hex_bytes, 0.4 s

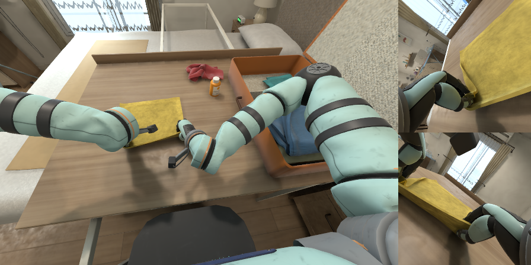R -56 405 257, -29 92 27, -23 -34 91, 1, tips 13 34 104, 18 47 106, 3 48 105. L -236 402 218, -10 99 -10, 66 -1 -75, 1, tips 12 -33 104, 17 -48 105, 4 -46 104. Base. Head -9 46. Camera 430, 2 84 55, 100 -3 0

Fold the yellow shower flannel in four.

800800800800800800FFF8008008008008008008008008008027DB82F7D983285DD267ED8FE83D8087578297FE781812800800800800800
